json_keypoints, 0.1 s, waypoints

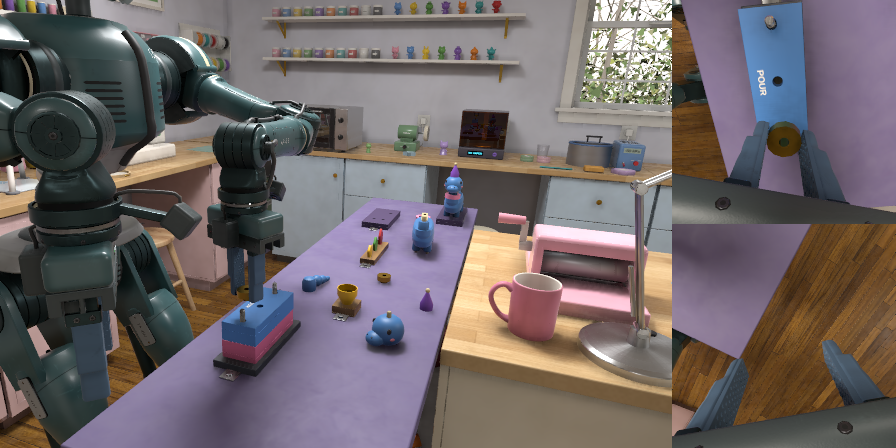R 404 -381 959, 1 0 -100, 68 -74 1, 70. L 403 -112 917, 1 0 -100, 95 -32 1, 29. Base. Camera 732 -670 1212, -31 90 -29, 94 34 3
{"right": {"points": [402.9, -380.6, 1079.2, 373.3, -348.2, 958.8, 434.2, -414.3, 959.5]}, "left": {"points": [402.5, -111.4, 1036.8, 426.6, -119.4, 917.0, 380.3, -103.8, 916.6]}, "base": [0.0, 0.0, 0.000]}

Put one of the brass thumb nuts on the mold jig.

{"right": {"points": [401.5, -380.8, 1079.9, 371.9, -348.9, 959.4, 433.2, -414.7, 960.5]}, "left": {"points": [401.6, -113.2, 1036.0, 421.9, -120.0, 916.2, 383.2, -107.0, 915.9]}, "base": [0.3, 0.4, 0.000]}
